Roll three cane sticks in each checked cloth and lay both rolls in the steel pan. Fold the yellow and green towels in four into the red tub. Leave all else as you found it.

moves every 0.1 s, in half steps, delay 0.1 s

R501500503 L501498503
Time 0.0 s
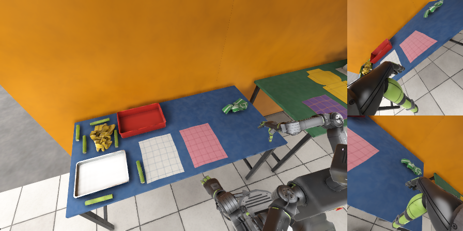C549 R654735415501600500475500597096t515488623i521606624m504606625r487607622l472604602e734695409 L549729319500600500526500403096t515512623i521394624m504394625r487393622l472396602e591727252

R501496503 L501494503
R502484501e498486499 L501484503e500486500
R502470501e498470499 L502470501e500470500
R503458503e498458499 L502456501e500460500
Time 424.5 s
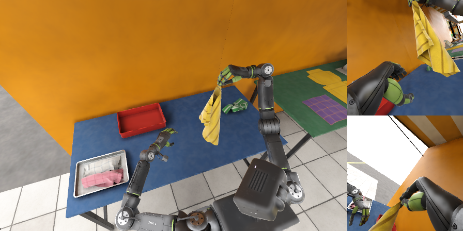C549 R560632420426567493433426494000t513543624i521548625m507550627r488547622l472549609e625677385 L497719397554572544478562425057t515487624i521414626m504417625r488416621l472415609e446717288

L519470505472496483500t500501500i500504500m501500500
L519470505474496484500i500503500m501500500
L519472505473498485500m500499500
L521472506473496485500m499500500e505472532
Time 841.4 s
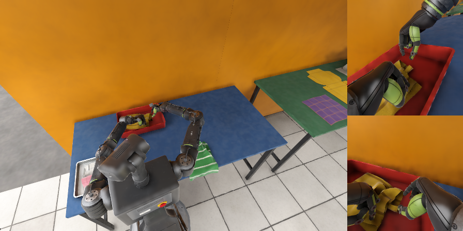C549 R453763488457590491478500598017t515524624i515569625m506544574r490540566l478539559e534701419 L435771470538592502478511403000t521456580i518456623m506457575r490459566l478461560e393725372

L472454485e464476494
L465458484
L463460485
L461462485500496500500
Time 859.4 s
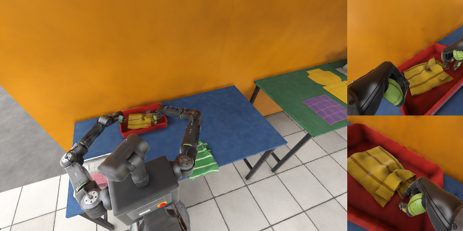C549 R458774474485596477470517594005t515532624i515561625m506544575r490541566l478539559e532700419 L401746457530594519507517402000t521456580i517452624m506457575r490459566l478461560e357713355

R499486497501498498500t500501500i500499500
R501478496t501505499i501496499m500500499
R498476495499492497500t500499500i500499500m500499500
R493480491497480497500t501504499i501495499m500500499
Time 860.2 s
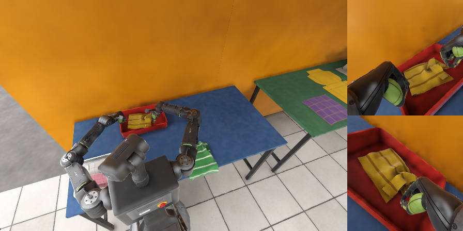C549 R456768471496596472451523584000t515541623i517552623m506544571r490541563l479539557e530699420 L401746457530594519507517402000t521456580i517452624m506457575r490459566l478461560e357713355

R486492480496480494500r500500502l500500502
R485494479496480494500
R485496479496478494500m500500501r500500501
R485496479498476495500
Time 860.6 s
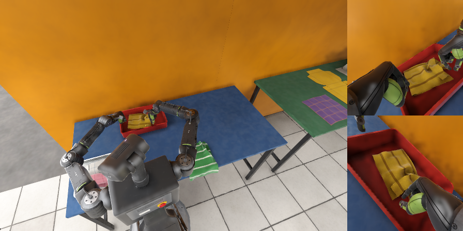C549 R454768467504595469442527577000t515536624i516557625m506544574r490541565l479539559e527699420 L401746457530594519507517402000t521456580i517452624m506457575r490459566l478461560e357713355

R486498480498474493500e475498503 Le502502501
R488502480499470491500
R488504480499472491500
R489508483500476494500
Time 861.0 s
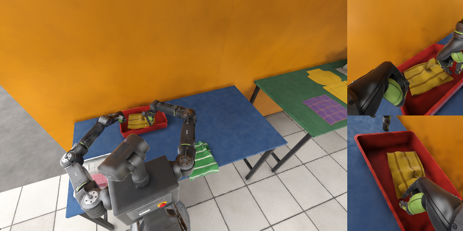C549 R451768464516594470429532562000t515536624i516558625m506544574r490541566l479539559e522699421 L401746457530594519507517402000t521456580i517452624m506457575r490459566l478461560e357713354

R492506486501480496500
R497504490501484496500
R498502493
hold
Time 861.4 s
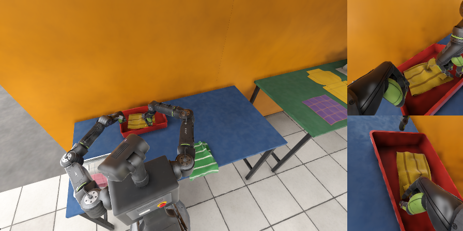C549 R450770462523594473422534552000t515536624i516558625m506544574r490541566l479539559e520700422 L401746457530594519507517402000t521456580i517452624m506457575r490459566l478461560e357713355

R499498497500498500500
hold
R501498498
hold
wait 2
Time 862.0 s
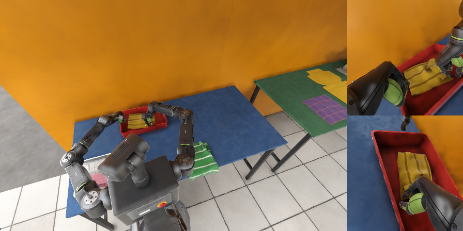C549 R450770462523593473421534551000t515536624i516558625m506544574r490541566l479539559e519700422 L401746457530594519507517402000t521456580i517452624m506457575r490459566l478461560e357713355

hold
R501498498
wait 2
R501502498
R501506498
R500508500
R500508500
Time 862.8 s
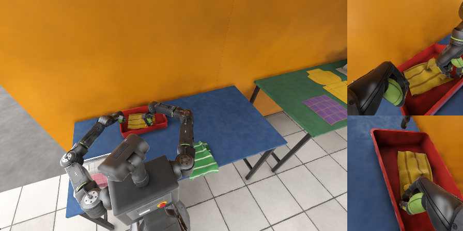C549 R450771462523593473421534551000t515536624i516558625m506544574r490541566l479539559e519701422 L401746457530594519507517402000t521456580i517452624m506457575r490459566l478461560e357713354

R498508499
R498508499
hold
hold
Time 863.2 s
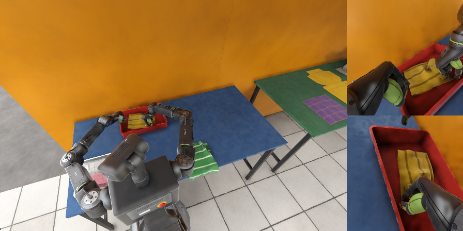C549 R450773462523593473421534551000t515536624i516558625m506544574r490541566l479539559e518702422 L401746457530594519507517402000t521456580i517452624m506457575r490459566l478461560e357713354

hold
R501498498
R501500498
hold
R501500498
R501500498
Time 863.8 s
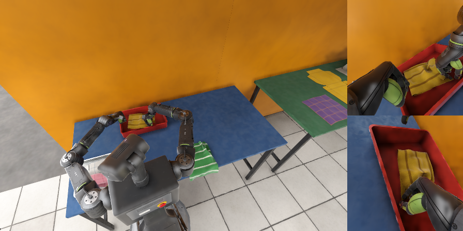C549 R450774462523593473421534551000t515536624i516558625m506544574r490541566l479539559e518703422 L401746457530594519507517402000t521456580i517452624m506457575r490459566l478461560e357713354

R499502497
hold
R501502496
Ri500502501
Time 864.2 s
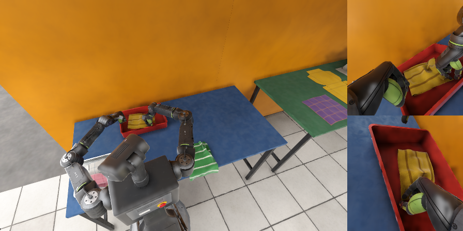C549 R450774462523594473421534551000t515536624i516556625m506544574r490541566l479539559e518703422 L401746457530594519507517402000t521456580i517452624m506457575r490459566l478461560e357713354

hold
Ri499504501
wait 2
R502500501i499505501
R502500505
R502500507i499505501
R501500509i499506501
